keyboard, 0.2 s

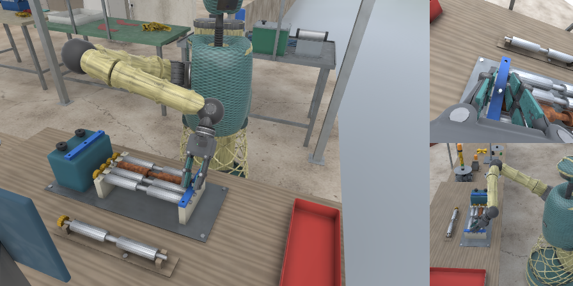R -48 593 617, -22 74 -63, -94 0 33, 28. Base. Camera 703, 2 58 81, 100 -4 0

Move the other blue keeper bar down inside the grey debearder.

> x28
